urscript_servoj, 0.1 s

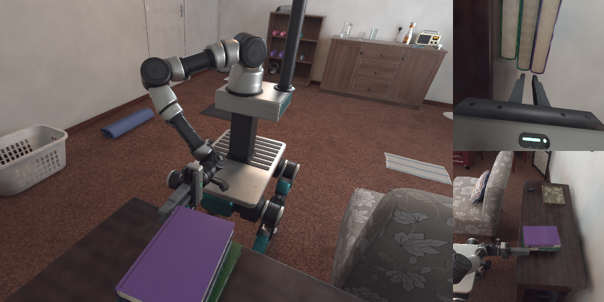R joints 43 97 38 113 144 88 -138, 612 21 765, 100 0 1, -1 0 100, 20. Torso joints 154. Camera 996 338 1267, -79 -32 -53, -41 91 6
servoj([0.7468, 1.6966, 0.6711, 1.9665, 2.5065, 1.5328, -2.4058])
rq_move(215)
set_torso([0.154])

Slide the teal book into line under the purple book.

servoj([0.7034, 1.7022, 0.7275, 1.8796, 2.5553, 1.4636, -2.4047])
set_torso([0.153])
